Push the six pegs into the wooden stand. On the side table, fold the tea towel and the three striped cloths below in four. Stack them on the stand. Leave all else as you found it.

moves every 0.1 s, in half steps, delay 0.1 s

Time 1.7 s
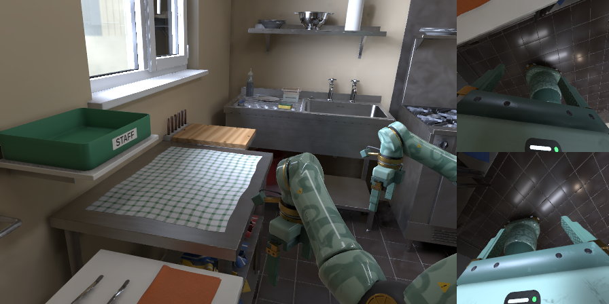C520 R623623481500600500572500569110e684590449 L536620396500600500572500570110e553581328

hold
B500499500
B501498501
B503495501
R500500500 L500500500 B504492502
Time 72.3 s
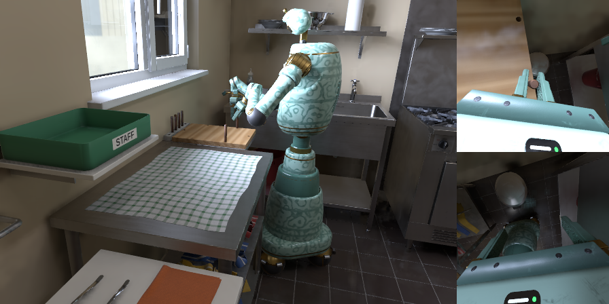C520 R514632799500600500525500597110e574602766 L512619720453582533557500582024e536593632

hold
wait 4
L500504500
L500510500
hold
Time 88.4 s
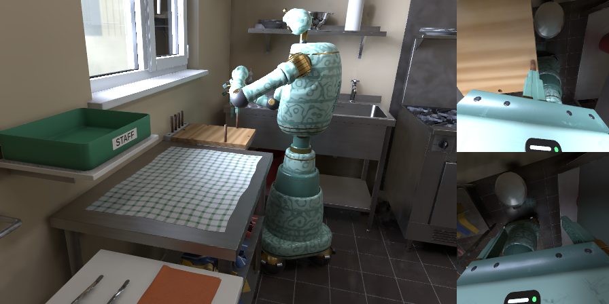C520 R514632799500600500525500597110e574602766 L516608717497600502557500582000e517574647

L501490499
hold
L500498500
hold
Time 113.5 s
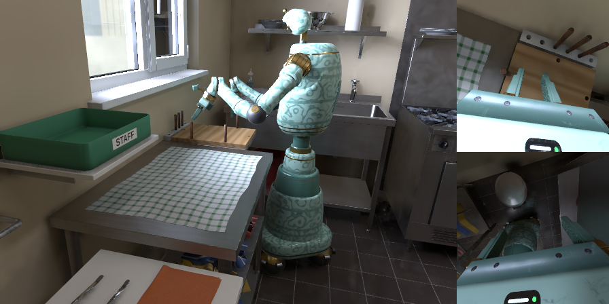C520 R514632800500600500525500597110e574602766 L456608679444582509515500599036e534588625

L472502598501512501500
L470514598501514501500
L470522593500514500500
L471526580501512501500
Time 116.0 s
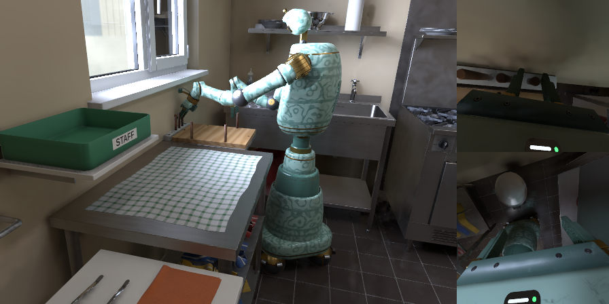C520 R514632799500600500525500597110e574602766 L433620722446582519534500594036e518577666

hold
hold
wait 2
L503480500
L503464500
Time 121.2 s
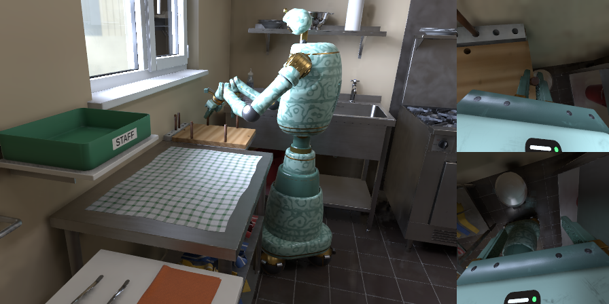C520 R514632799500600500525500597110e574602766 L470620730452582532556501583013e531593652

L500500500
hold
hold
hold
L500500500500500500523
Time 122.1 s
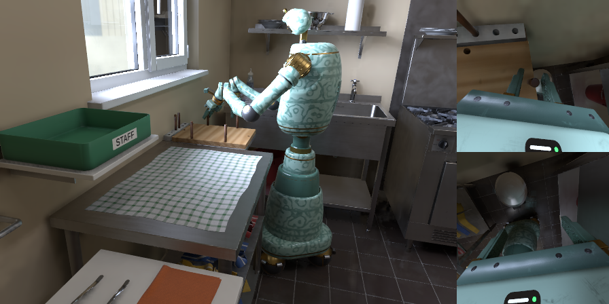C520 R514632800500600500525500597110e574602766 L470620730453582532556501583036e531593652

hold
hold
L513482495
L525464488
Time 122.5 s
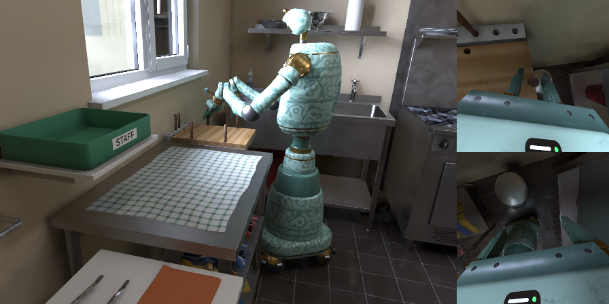C520 R514632799500600500525500597110e574602766 L470620730453582532556501583036e531593652

L531448480
L525444468500498500500
L490460452500490500500
L456482442500484500500
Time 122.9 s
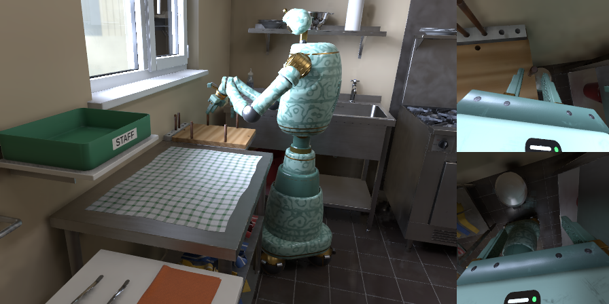C520 R514632800500600500525500597110e574602766 L475610726452582532556500583036e531593649

L436494439500482500500
L431496439500482500500
L431498442500484500500
L429502444501484501500
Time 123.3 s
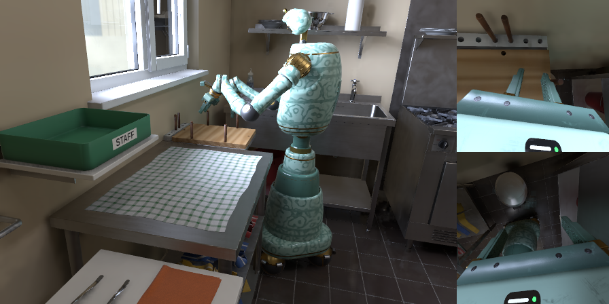C520 R514632799500600500525500597110e574602766 L465608715449582526546500589036e529590644

L429512446501482501500
L431522451500482500500
L438526458499484501500
L447528466500486503500
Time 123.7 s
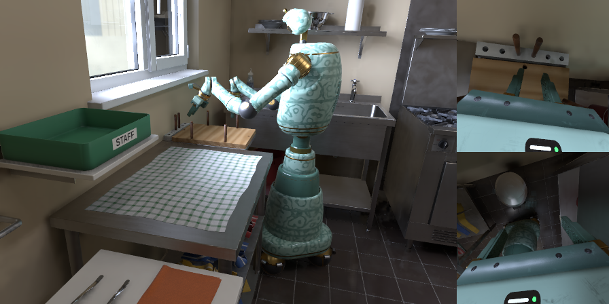C520 R514632799500600500525500597110e574602766 L448611702446582519533500594036e526586642

L460522475501490501500
L471516484500492500500
L486510492
hold
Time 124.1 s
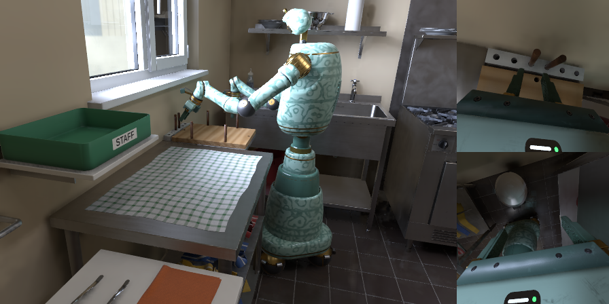C520 R514632799500600500525500597110e574602766 L438616696445582515525500597036e524584644

hold
hold
hold
hold
L494502503
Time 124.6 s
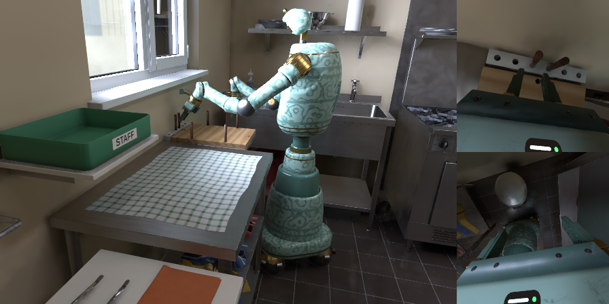C520 R514632799500600500525500597110e574602766 L438617695445582514525500597036e524584644

L485506505
L475510509
L471510511
L466506509
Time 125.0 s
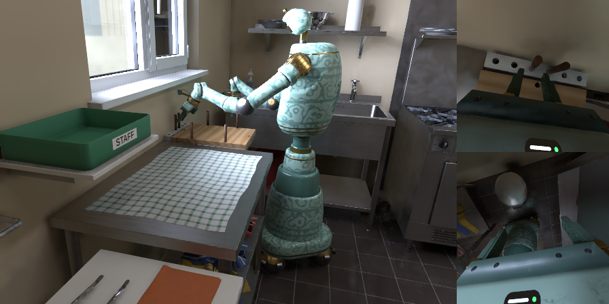C520 R514632799500600500525500597110e574602766 L435618696445582514525500597036e523583647

L468504508
L475502506
L485500505
L493500502
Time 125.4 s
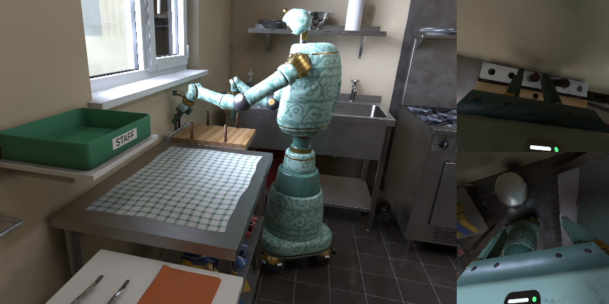C520 R514632799500600500525500597110e574602766 L428620698445582514525500597036e519579652

L497498500
hold
hold
L503500500501498501464
hold
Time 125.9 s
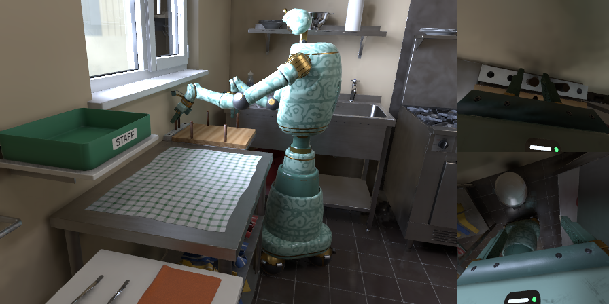C520 R514632799500600500525500597110e574602766 L426620699445582514525500597036e519578653

L500498500500500500500
hold
hold
hold
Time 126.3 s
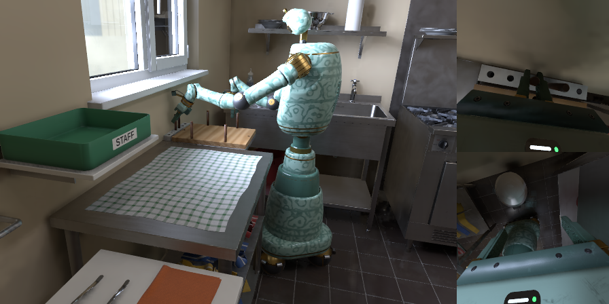C520 R514632799500600500525500597110e574602766 L426620699444582514525500597013e519578653

L501482499
L501464499
L500456500
L501462501e491486492
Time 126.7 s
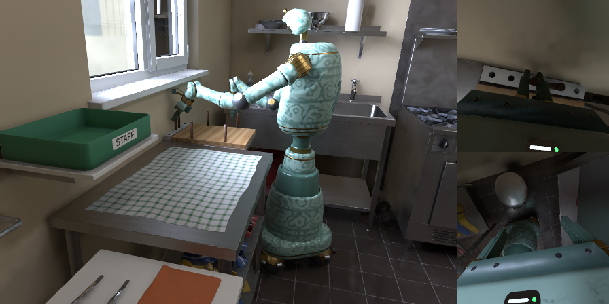C520 R514632799500600500525500597110e574602766 L426616699444582514525500597013e518578653

L501476501e494490492
L501490499e499496499
hold
hold
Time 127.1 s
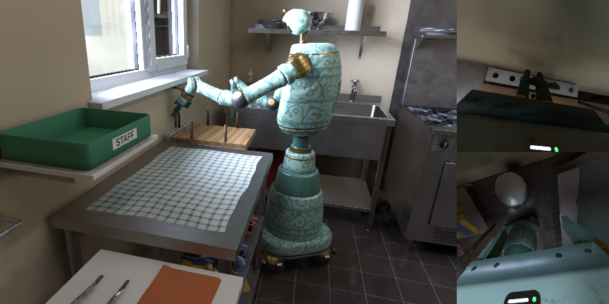C520 R514632799500600500525500597110e574602766 L426611699444582514525500597013e517576652

L518498501500508500500
L538494501500516500500
L557492499500522500500
L571492498500526500500
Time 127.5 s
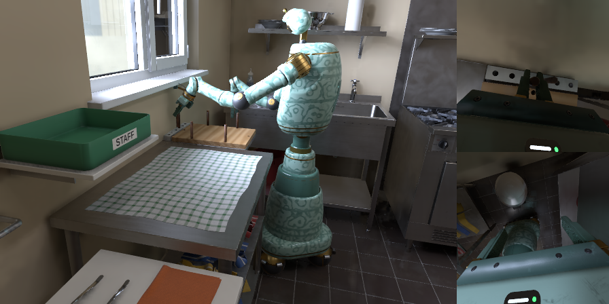C520 R514632800500600500525500597110e574601766 L430610699445582517530500595013e519578648

L575494497500530500500
L575494497499532499500
L578494497500532497500
L578496497501530499500
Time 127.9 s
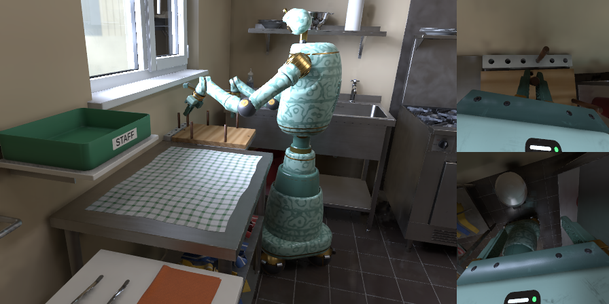C520 R514632799500600500525500597110e574601766 L446609698449581528549501587013e525583636

L578498494500530500500
L578498491499530499500
L576498490500530497500
L576498490501532499500
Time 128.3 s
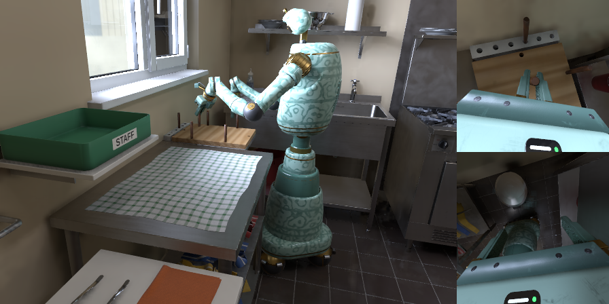C520 R514632799500600500525500597110e574601766 L462608697457582538567501574013e532585625

L578498488501532499500
L577500486499530499500
L577500486499530499500
L577502486501530499500
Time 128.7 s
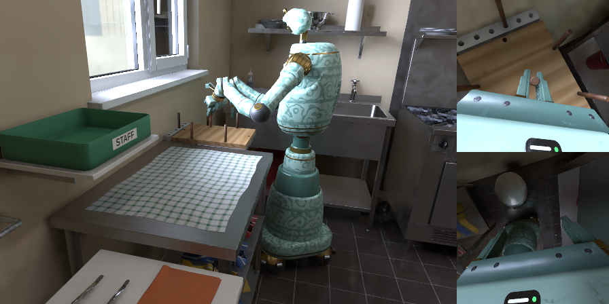C520 R514632799500600500525500597110e574601766 L479608694467582547582501557013e539583613

L579502484501530499500
L577504483500532500500e536484457
L577504483499532499500e536482460
L577506483500530497500e536478460
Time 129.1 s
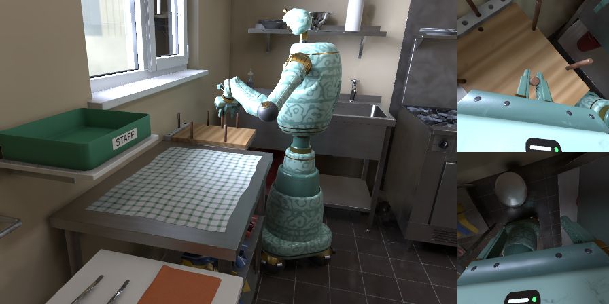C520 R514632799500600500525500597110e574602766 L495608691478582553593501537013e547580603

L579506481501530499500
L579508481500530500500
L579508478500530500500
L577510480500530497500
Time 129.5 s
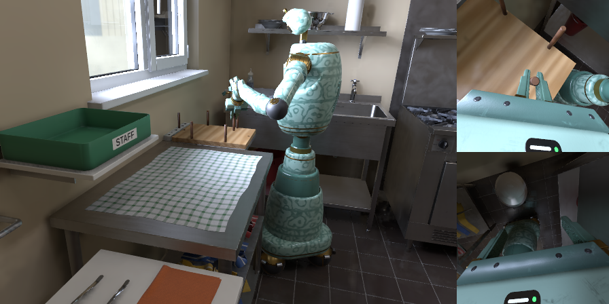C520 R514632799500600500525500597110e574602766 L512610686490582557599501516013e554574594

L570508481500528497500e526468473
L560508483500524500500e524472478
L548506485500520500500
L535504489500514500500
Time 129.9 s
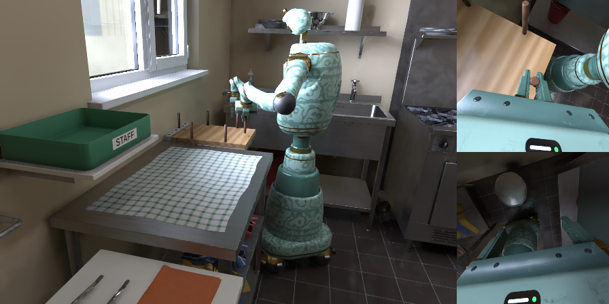C520 R514632799500600500525500597110e574602766 L527612682503582557600500495013e561566587

L518502495
hold
hold
hold
L500502500
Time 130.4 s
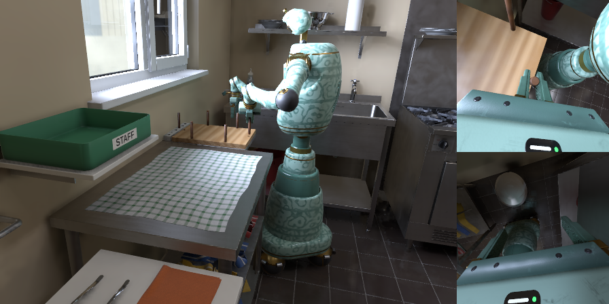C520 R514632799500600500525500597110e574602766 L532612681506582557599500489013e562563586

L500506500
L501508501500500497500
L500508503
L499510501
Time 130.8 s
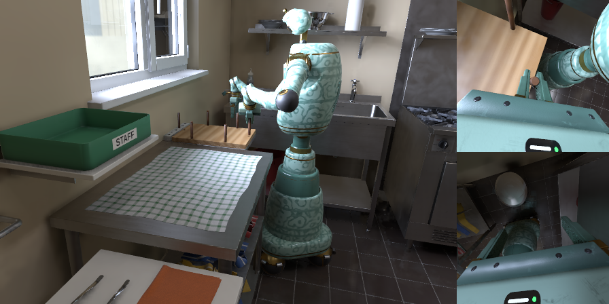C520 R514632799500600500525500597110e574602766 L532613681507582557599499489013e562564586

L500510500
L503510500
L500508500
L500506500
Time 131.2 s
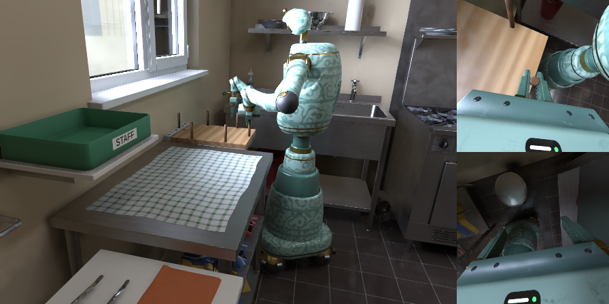C520 R514632799500600500525500597110e574602766 L532616681507582557599499489013e563566587

hold
hold
L500500500
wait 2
L500502500
L501506501
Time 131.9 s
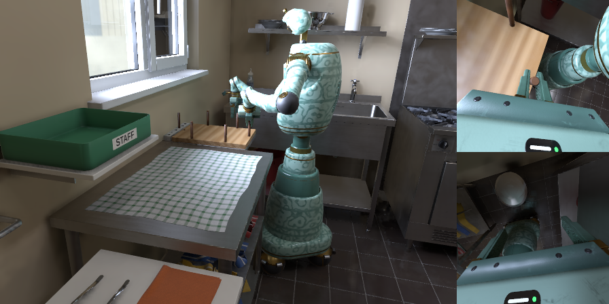C520 R514632799500600500525500597110e574602766 L531617681507582557599499489013e563567587

L501512501
L501514499
L501514499
L501514501
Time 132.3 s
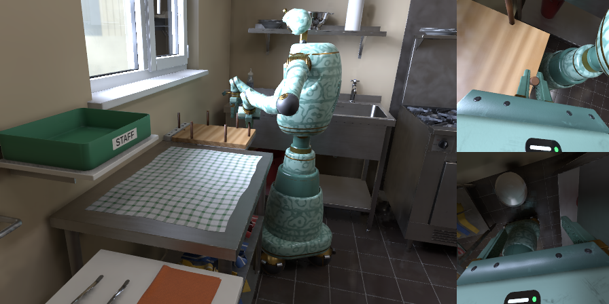C520 R514632799500600500525500597110e574602766 L531619681507582557599499489013e564568587

L501512501
L500514500
hold
hold
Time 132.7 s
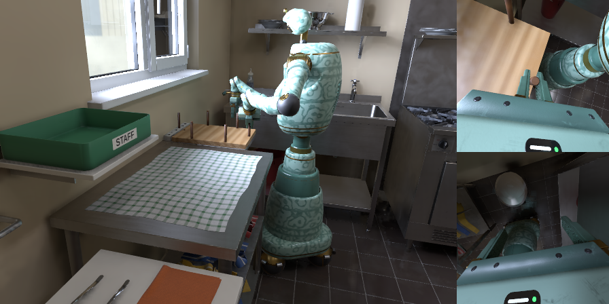C520 R514632799500600500525500597110e574602766 L532620681507582557599499489013e564569587

L500508500
L500502500
hold
L501502499
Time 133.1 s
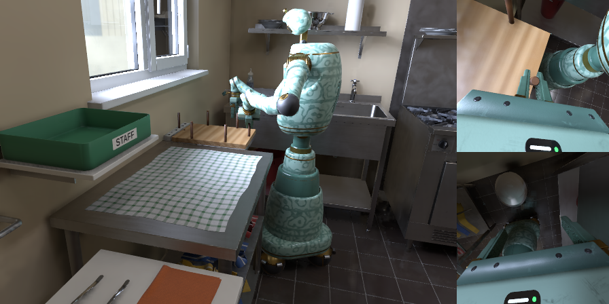C520 R514632800500600500525500597110e574602766 L531620681507582557599499489013e564569587

hold
hold
L500502500500500500523
hold
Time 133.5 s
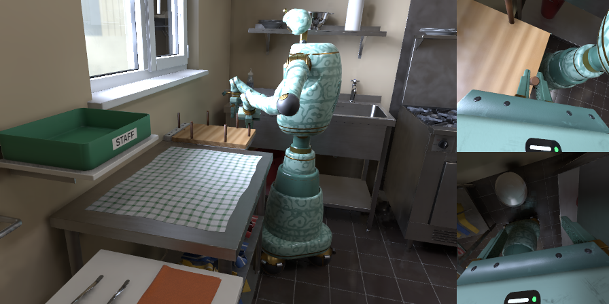C520 R514632800500600500525500597110e574602766 L532620681507582557599499489014e564568587

hold
hold
hold
hold
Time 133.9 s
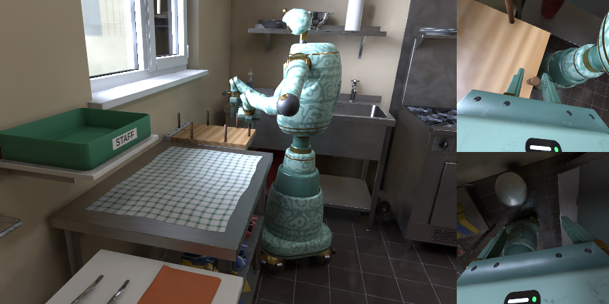C520 R514632799500600500525500597110e574602766 L531620681507582557599499489036e564569587

hold
L501480484
L499462472e498440476
L498458470
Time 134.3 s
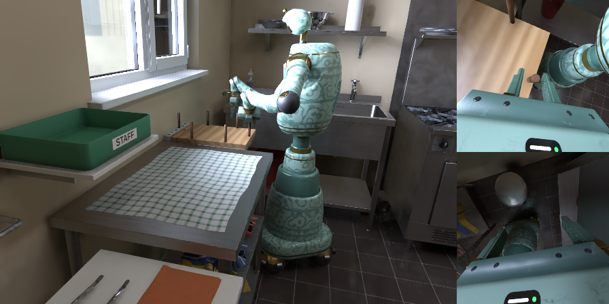C520 R514632799500600500525500597110e574602766 L531617679507582557599499489036e564566586

L497462475499498499500
L495460479e491424483
L490460485500494500500e505456489
L473466499500484500500e497482497
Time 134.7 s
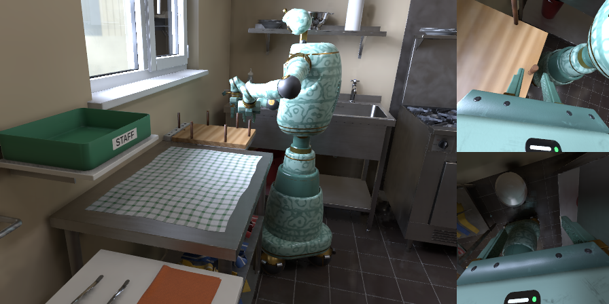C520 R514632799500600500525500597110e574602766 L530608674506582557600499491036e562549582

L456474511499476501500e482500505
L444480518499476501500e480538512
L444486521500478500500e484574523
L444488524501480501500
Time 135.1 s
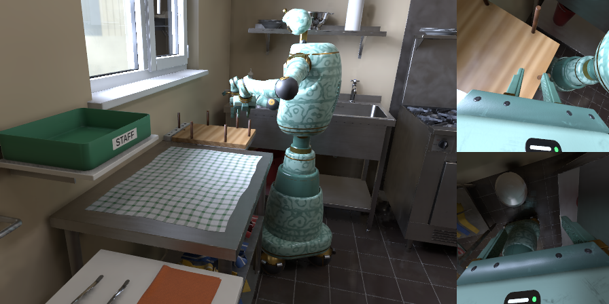C520 R514632799500600500525500597110e574602766 L520603676497582557600499507036e560551583

L437492525500476503500
L430494530499472501500
L431498528499470501500
L437500525499470501500
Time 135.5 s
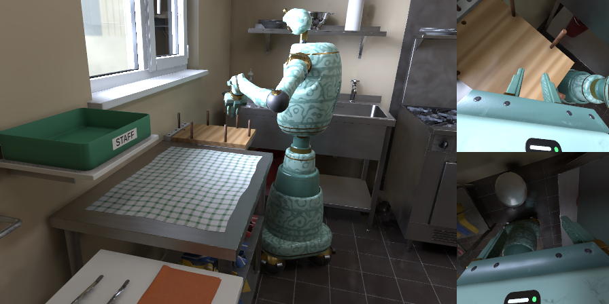C520 R514632799500600500525500597110e574602766 L506602682486582555597500526036e553566590

L444500524500468503500
L447502524501468501500
L448504522500468500500e473536543
L448506522499468501500
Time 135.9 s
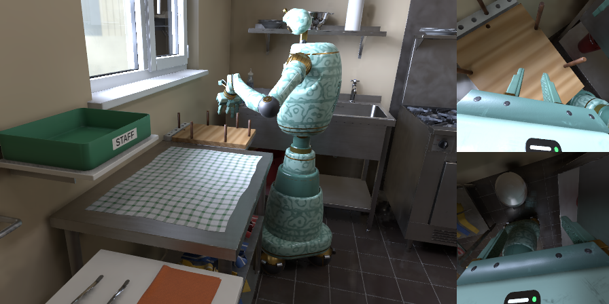C520 R514632799500600500525500597110e574602766 L494602688473582550588500547036e546574599

L448508522499470501500
L447508521500470503500
L444508521501468501500
L443508523500468500500
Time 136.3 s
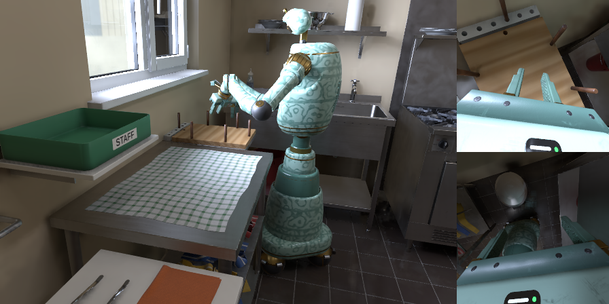C520 R514632799500600500525500597110e574602766 L482604693462582542575500566036e539580609

L438510524499470501500
L435512524499470501500
L431518523501468501500
L427522524501468501500
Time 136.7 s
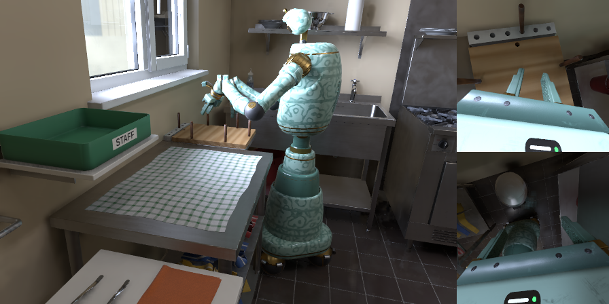C520 R514632799500600500525500597110e574602766 L468606698454582532558501582036e532584622

L423526526500468500500
L421528524499470501500
L426530523500472503500
L437528520500476503500
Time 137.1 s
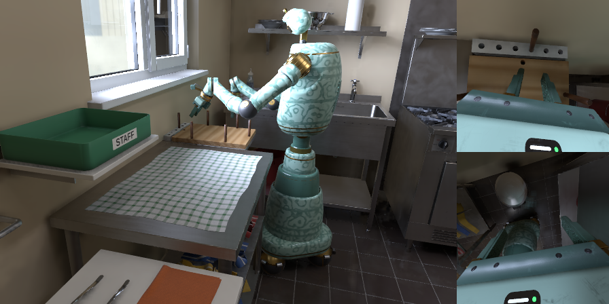C520 R514632800500600500525500597110e574602766 L451612704447583521538501593036e526585638

L451522514501480501500
L463514509501486501500
L482508505
L496504502500498500500
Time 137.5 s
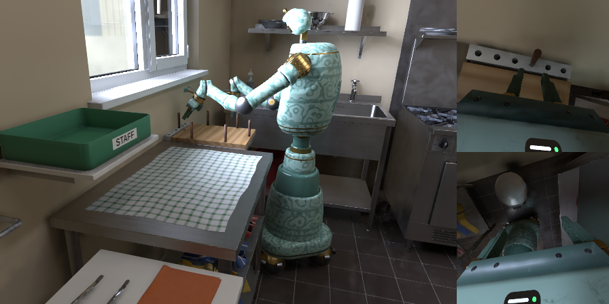C520 R514632800500600500525500597110e574602766 L441616708445582514526500597036e522583649

hold
hold
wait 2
L500500497
L501500496
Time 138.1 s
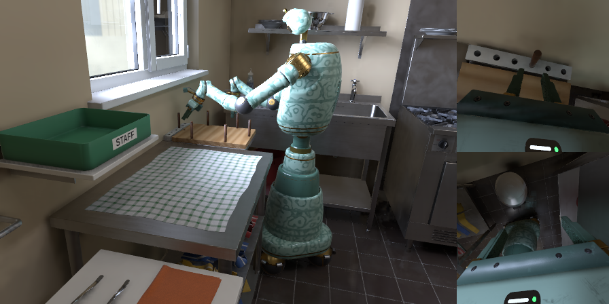C520 R514632799500600500525500597110e574602766 L441617708445582514525501597036e522583650

hold
hold
hold
L494504503
L485506505
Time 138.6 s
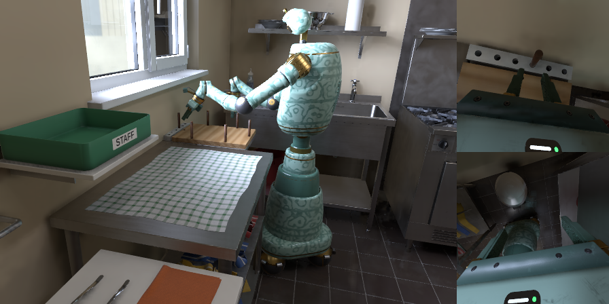C520 R514632799500600500525500597110e574602766 L441617707445582514525501597036e522583650

L473508508501498501500
L469508509
L466508509
L465504508
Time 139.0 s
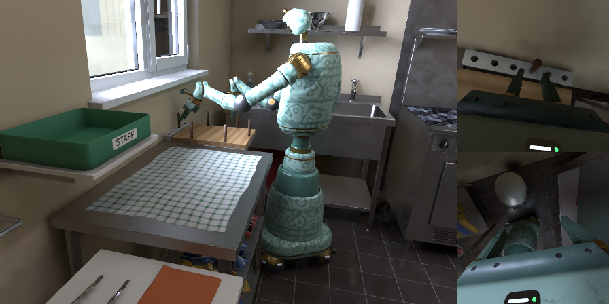C520 R514632799500600500525500597110e574602766 L436619709445582514524500597036e520581654

L475502506
L485500505
hold
hold
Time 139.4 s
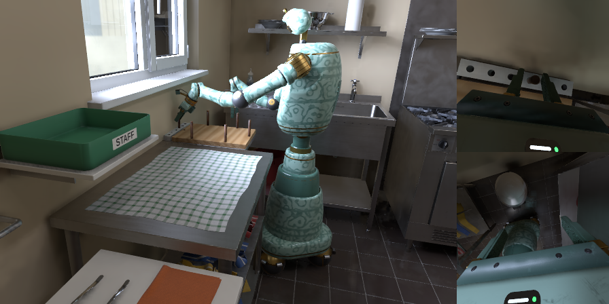C520 R514632800500600500525500597110e574602766 L430620710445582514525500597036e518577659

hold
L500500500501500501464
hold
hold
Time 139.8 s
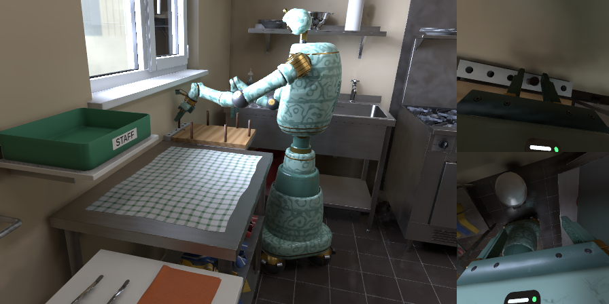C520 R514632799500600500525500597110e574602766 L429620710444582514525500597019e518577659

hold
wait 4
L500496500
hold
hold
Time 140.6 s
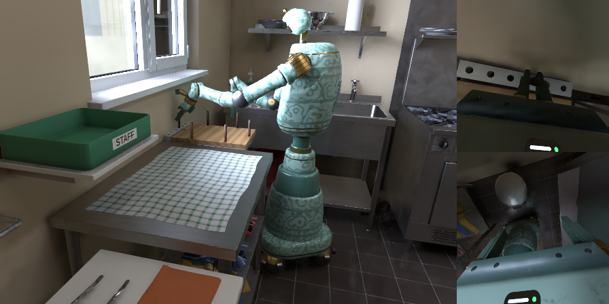C520 R514632799500600500525500597110e574602766 L429620710444582514525500597013e518577659

hold
L501482501
L501464501
L501458499
L501462499
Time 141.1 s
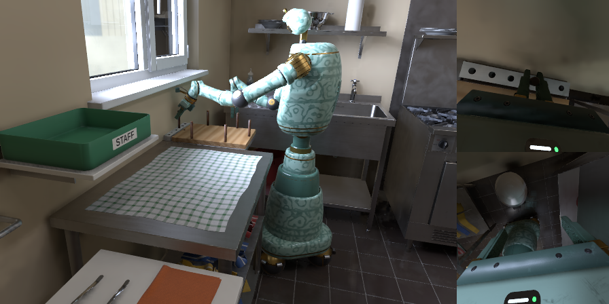C520 R514632799500600500525500597110e574602766 L429616710444581514525500597013e517576659

L500474500
hold
hold
hold
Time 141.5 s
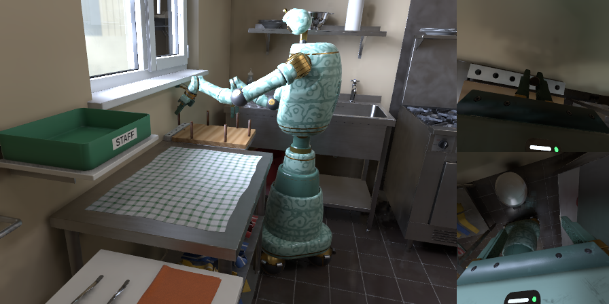C520 R514632799500600500525500597110e574602766 L429611710444582514525500597013e517575658

L519500483
L537500467
L543502458
L539506462
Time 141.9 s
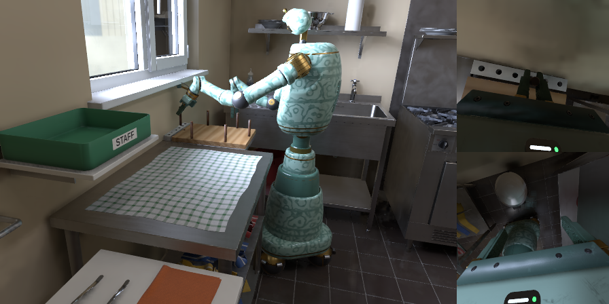C520 R514632800500600500525500597110e574602766 L432611708444581514524500597013e519578653

L525506480499502499500
L510504493
hold
hold
